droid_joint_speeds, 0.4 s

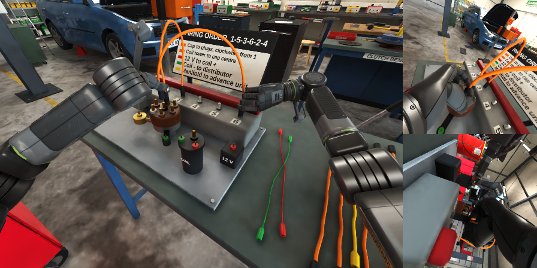R joints 87 19 -31 31 116 -98 -151, 683 -129 151, 52 79 -33, -81 58 12, 6, tips 17 32 108, 18 62 108, 6 44 71, -10 41 62, -21 39 58. L joints 89 32 -58 106 26 -90 129, 658 119 226, 69 -50 -53, -59 -81 0, 0, tips 18 -36 106, 19 -54 108, 6 -46 62, -10 -43 56, -22 -42 51. Torso joints 173. Base. Head 0 30. Camera 176 0 443, 76 0 -65, 0 -100 0

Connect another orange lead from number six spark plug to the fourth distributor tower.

[-0.08, 0.13, 0.02, 0.30, -0.01, 0.02, 0.08, 0.90, 0.000, 0.004, -0.005, 0.003, -0.002, -0.001, -0.001, 0.000, 0.009, 0.000, 0.002, 0.007, 0.000, 0.000, 0.000, -0.03, -0.18, -0.08, -0.28, -0.18, 0.15, 0.00, 1.00, 0.000, 0.000, 0.000, 0.000, 0.000, 0.000, 0.000, 0.000, 0.000, 0.000, 0.000, 0.000, 0.000, 0.000, 0.000, 0.001, 0.000, 0.000, 0.000, 0.00, 0.00]
